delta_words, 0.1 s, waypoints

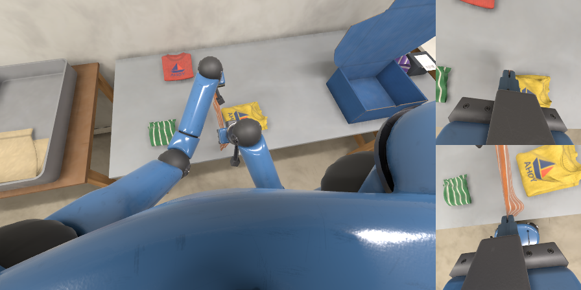R 30 607 305, -20 89 41, 97 12 22, 2. L -23 609 545, 0 88 47, 98 -9 18, 2. Base. Camera 1594, 0 92 40, 100 0 0

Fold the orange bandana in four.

R near 2 tipnear 1 open 1 L right 1 down 1 away 1 tipnear 1 open 2 B500501500
